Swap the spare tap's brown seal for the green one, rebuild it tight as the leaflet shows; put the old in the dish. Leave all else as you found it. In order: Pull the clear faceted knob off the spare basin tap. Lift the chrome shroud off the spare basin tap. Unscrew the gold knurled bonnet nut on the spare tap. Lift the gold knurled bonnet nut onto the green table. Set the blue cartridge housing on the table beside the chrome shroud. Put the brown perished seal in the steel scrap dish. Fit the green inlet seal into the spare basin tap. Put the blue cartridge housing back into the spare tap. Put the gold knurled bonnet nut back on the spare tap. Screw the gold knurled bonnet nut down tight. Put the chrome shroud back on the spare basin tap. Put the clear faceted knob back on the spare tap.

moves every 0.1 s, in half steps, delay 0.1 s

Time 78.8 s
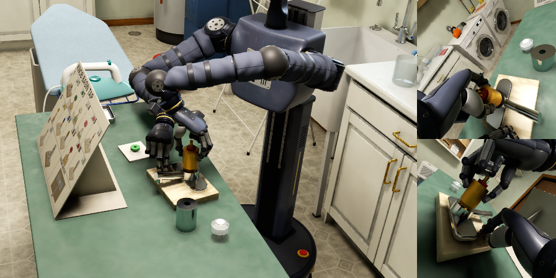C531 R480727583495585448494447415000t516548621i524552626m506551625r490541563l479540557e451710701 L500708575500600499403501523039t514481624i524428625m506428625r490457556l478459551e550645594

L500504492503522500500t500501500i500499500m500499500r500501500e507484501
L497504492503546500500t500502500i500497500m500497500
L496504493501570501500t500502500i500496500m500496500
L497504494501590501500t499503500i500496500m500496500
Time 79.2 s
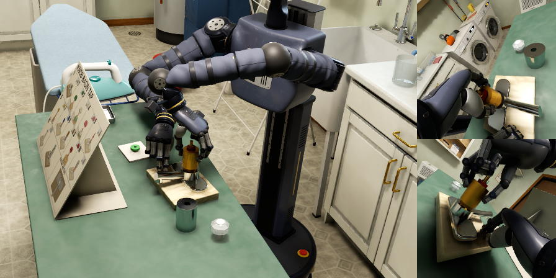C531 R480727583495585448494448415000t516548621i524552626m506551625r490541563l479540557e451710701 L500708575500600499408501540043t514484625i524427625m506427625r490458556l478459551e552641594

L498502496501602499500m500497500
L498502496501608499500e575482464
L497504494501608501500t501500500i500499500m500499500r500501502l501502502
L497504494501608501500t501499500m500499500r500502506l501502505e589492463
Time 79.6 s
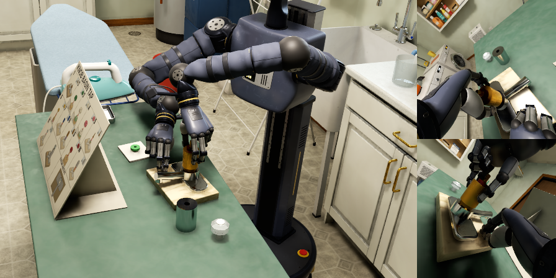C531 R480727583495585448494447415000t516548621i524552626m506551625r490541563l479540557e451710701 L500708575500600500471500596050t513487625i524423625m506422625r490458556l478459551e570635586

L497504497500608500500r500500505l500501504
L497504497501608499500t501499500i500499501r500501503l500500503e595512466
L497504494501606499500t501499500r500500502l500500502
L497504494501598501500
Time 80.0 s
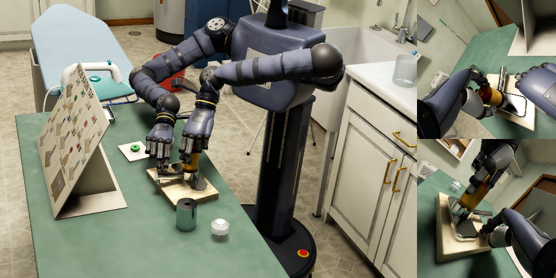C531 R480727583495585448494448415000t516548621i524552626m506551625r490541563l479540557e451710702 L500708575500600500542500591050t514486625i524422625m506422625r490459561l478460555e585636580

L497504494501592501500r500500502l500500502e567532481
L497504494503584500500r500500502
L497504494503576500500l501500502
L496504493501572501500r500500502
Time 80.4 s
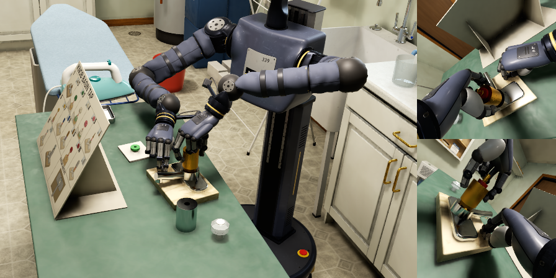C531 R480727583495585448494448415000t516548621i524552626m506551625r490541563l479540557e451710701 L500708575500600500594500535049t515486625i524421626m506421625r490459564l478460558e601645574

L496504493500574500500e509572478
L497506494500576500500l500500501
L500508494501578499500
L498504496500586500500
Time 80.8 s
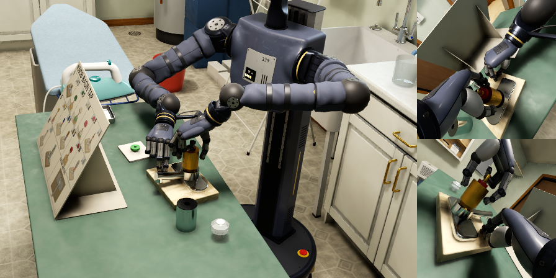C531 R480727583495585448494448415000t516548621i524552626m506551625r490541563l479540557e451710702 L500708575500600500598500479049t515486625i524421626m506421625r490459565l479461559e601659570

L497504497500592500500
L496504496500600500500e421524505
L496504496500606500500
L496504496500608500500
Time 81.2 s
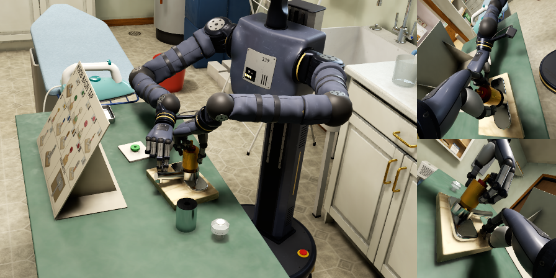C531 R480727583495585448494448415000t516548621i524552626m506551625r490541563l479540557e451710702 L500708575500600500567500426049t515486625i524421626m506421625r490459565l479461560e590664571

L498504496499608499500e385500535
L498504496500592497500
L497502494500566497500
L497504494499552499500
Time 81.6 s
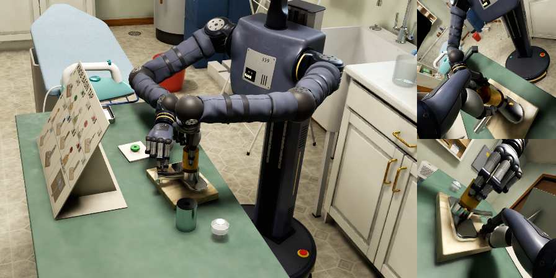C531 R480727583495585448494448415000t516548621i524552626m506551625r490541563l479540557e451710701 L500708575499600501491501400049t515486625i524421626m506421625r490459565l479461560e564666579

L498504496497550500500e456478527
L498504496499542499500e463462528
L497502494499522499500
L497502494499506499500
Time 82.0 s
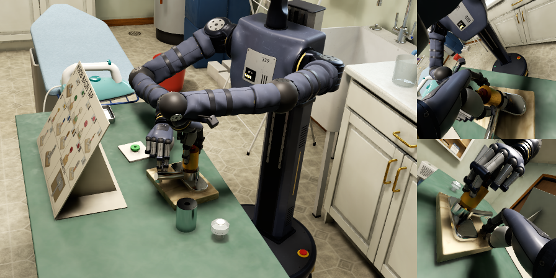C531 R480727583495585448494448415000t516548621i524552626m506551625r490541563l479540557e451710701 L500708575500600501461500408049t515486625i524421626m506421625r490459565l479461560e557662584

L498504493
hold
Lt500495500i500506500m500505500
L497504494500494500500
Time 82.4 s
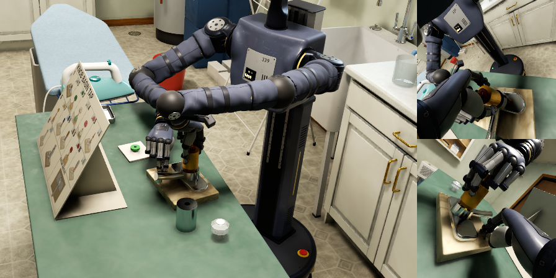C531 R480727583495585448494448415000t516548621i524552626m506551625r490541563l479540557e451710701 L500708575500600500458500409049t515485625i524422626m506421625r490459565l479461560e556661584

L497504494500484500500t500495500m500505500
L498504496501470499500t501494499i500504499
L498504496500450500500t502480495i499511497m499509497r500500498l500500498
L497504494500420500500t504467490i498517496m499515495r500500497e581490460
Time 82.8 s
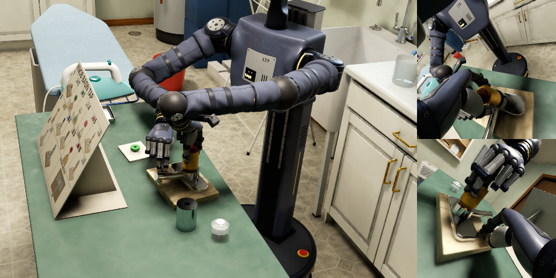C531 R480727583495585448494448415000t516548621i524552626m506551625r490541563l479540557e451710701 L500708575500600500475500403040t514481624i524427626m507425625r490459565l479461559e562661580

L497502494501396501500t503469491i498515496l501500497
L497502494501386501500t503472492i498516497r500500497e619480461
L496502493501386501500t502475493i498514497m500513496r499500497l501499498
L496502493500388500500t502480495i498512497m500510497l501500498e604466488
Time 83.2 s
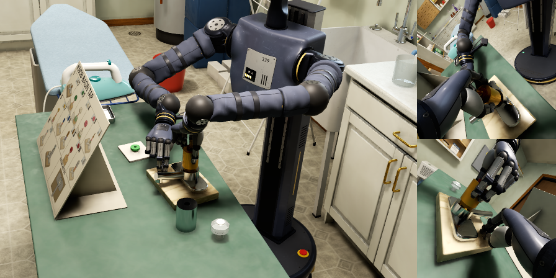C531 R480727583495585448494448415000t516548621i524552626m506551625r490541563l479540557e451710702 L500709575501600500550499413037t515479624i524427625m506426625r491459562l479461556e586657572

L496502493499392501500t501487497i499508498m500507498r500500497l500500498e588454500
L496502493499404501500t501491499i499506499m500505499l500500498e561442511
L497502492500416503500t500493499i499505499m500504499r500499497l500500498e536432520
L497502492499422501500t500492499i499506499m500505499l500499498
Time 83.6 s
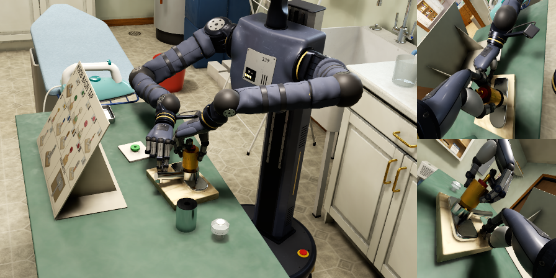C531 R480727583495585448494448415000t516548621i524552626m506551625r490541563l479540557e451710702 L500708575501600500596499472039t515480624i524427625m507426625r490460559l479460554e600645574

L497502492500428500500t500490498l500499498
L497504494501432499500t500486497i499508498m500507498r500499499
L497504494500434500500t501483497i498510499m499508498r500499499l500499499e451402564
L497504494500434500500t501481496i498510498m499509498l500499499e446414567
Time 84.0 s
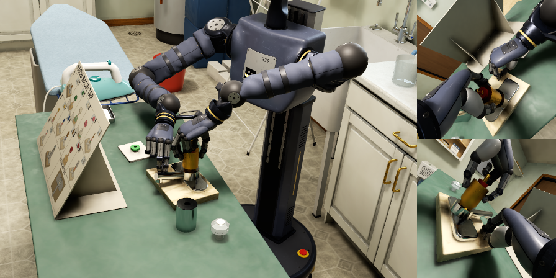C531 R480727583495585448494448415000t516548621i524552626m506551625r490541563l479540557e451710701 L500708575500600500598500519039t515480624i524427625m507426625r490459557l478459552e597631581

L498502493500434500500t501480496i498511498m499509498r499499499e458454542
L497504492500436500500t500482496i499510498e472490512
L497504492501430501500t500485497i499509498m500507498e474514492
L498504493503412500500t499486498i499507499m500505499e462538479
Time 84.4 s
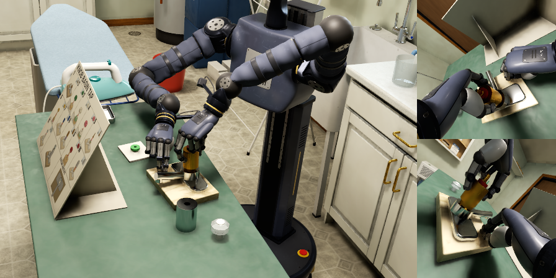C531 R480727583495585448494448415000t516548621i524552626m506551625r490541563l479540557e451710701 L500708575500600499573500568038t516480624i524428626m506427625r490457556l478458551e587621589

L498504493501394499500t499488498i499506499e445558471
L498504493500386500500t499489498i499505499m500504499e426554486
L500504494500396500500t499490498i499504499m500503499
L500500494500438497500t499491498m500502499
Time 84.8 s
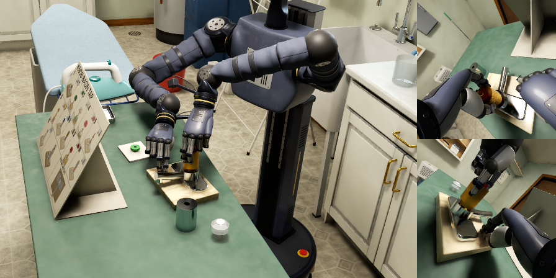C531 R480727583495585448494448415000t516548621i524552626m506551625r490541563l479540557e451710702 L500708575499600500513500599039t515482625i524428626m506427625r489457556l478458551e577630586

L500498494t500492499i500503500
L500494494t500488498i500505499m500504499
L500492494t501483497i499508499m500507498
Lt501482496i499508498
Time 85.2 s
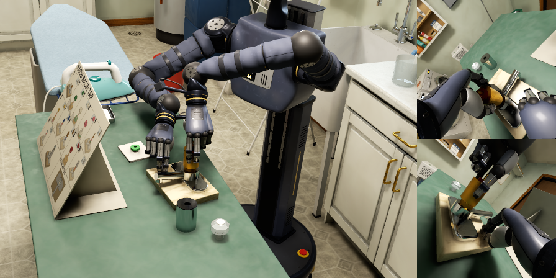C531 R480727583495585448494448415000t516548621i524552626m506551625r490541563l479540557e451710702 L500707575500600500486500599039t514481624i524428626m506427625r489457556l478458551e571630588

Lt501482497m500507498
Lt501484497
Lt500486498i499507499
Lt500487498i499506499m500506499
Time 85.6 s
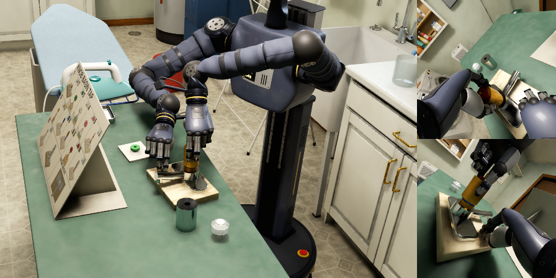C531 R480727583495585448494448415000t516548621i524552626m506551625r490541563l479540557e451710702 L500707575500600500486500599039t515481624i524428625m506427625r489457556l478458551e571630588

L496502499t500488498m500505499
L493502502t500489498i499505499
Lt501490499m500504499
Lt501491499i499504499
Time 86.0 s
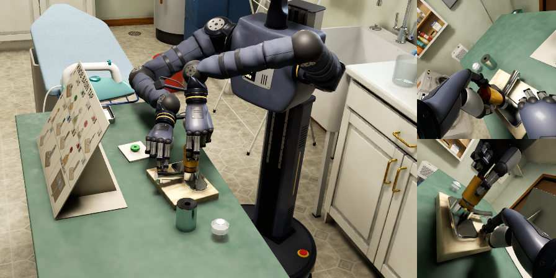C531 R480727583495585448494448415000t516548621i524552626m506551625r490541563l479540557e451710702 L499706575500600500486500599039t514481624i524428625m506427625r489457556l478458551e570630588

L497500494t501492499m500503499r500500501l501500501
L497496494t501492499i499503500
L497492494r500500502l501501501
L498488496t501491499i500504500m500504499r500500501
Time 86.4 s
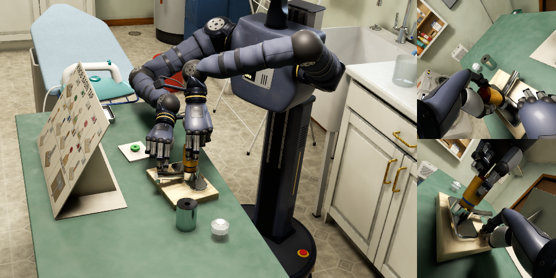C531 R480727583495585448494448415000t516548621i524552626m506551625r490541563l479540557e451710702 L499706575500600500486500599040t514481625i524427626m506426625r490458557l478458552e571630589

L498478496i500505499
L498470496t501493499i500504499
L497464494t501494499m500503499l500500501
L497460494t501495499i499502499m500502499r500501502l500500502
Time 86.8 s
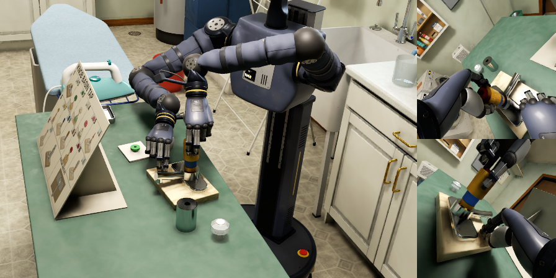C531 R480727583495585448494448415000t516548621i524552626m506551625r490541563l479540557e451710702 L500701575500600500486500599039t514481625i524428626m506426625r490458558l479459552e572628589

L497448494l500501502e509476514
L497438494t501491499i499504499m500503499e511474518
L493438488t501487498i499507499m500506499l501500500e506480514
L489452479501504499500t501482497i499509499m500509498r500499498l501499498e504488507
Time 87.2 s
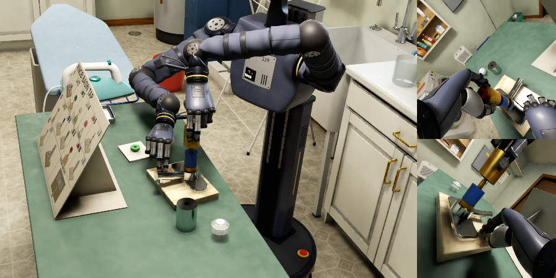C531 R480727583495585448494448415000t516548621i524552626m506551625r490541563l479540557e451710702 L499689575500600500486500599040t515481624i524427625m506426625r490459560l478460554e574624592

L486478474501520499500t501482496i499510498e513498495
L483508468500538500500i499509498r500499497e525514479
L476536450501558501500t501486497i499507498m500507498r500499498l500499498e531532464
L467556430501572501500t501489498i499506499m500505498e534550452
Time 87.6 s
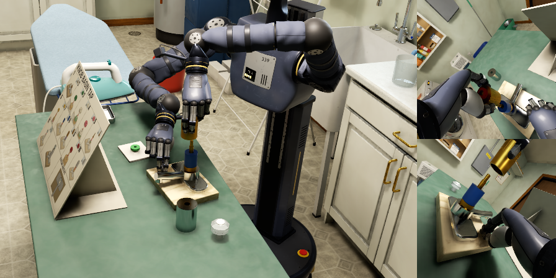C531 R480727583495585448494447415000t516548621i524552626m506551625r490541563l479540557e451710701 L496684570501600500507500600038t515480624i524428625m506427625r490458557l479459552e579626588

L459568418501582501500t501490498i499505499e532566448
L456572415501586501500m500505499r500500499e525578450
L461566422499580501500t501488498i499506499e513580457
L465560429499572501500t501485497i499507499m500507498e500578467
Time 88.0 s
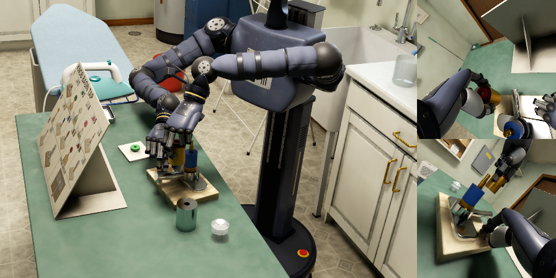C531 R480727583495585448494448415000t516548621i524552626m506551625r490541563l479540557e451710702 L488698553501600501564499577039t515481624i523428625m507426625r490457556l478458551e583642578

L468554435500566503500t501484497i499508499m500508498e488580475
L468550440500564503500e475586482
L473548447500558503500t501486498i499507499m500507498e466590490
L480546460501542501500t501488498m500506498
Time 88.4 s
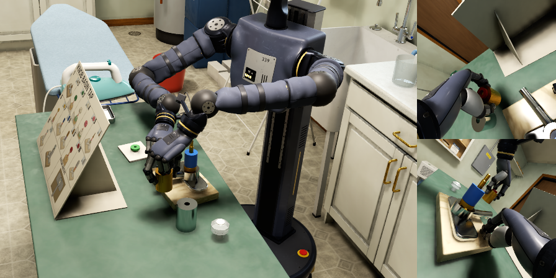C531 R480727583495585448494448415000t516548621i524552626m506551625r490541563l479540557e451710702 L481708540501600500593499537039t515481624i523428626m507427625r490457556l478458551e577660574

L488548472500526500500t501490499i500505499m500505499
L489560482t501491499m500504499
L493570488500504500500t500492499i500504499
L496554493t500493499i499503499m500503499r500500501l500501501
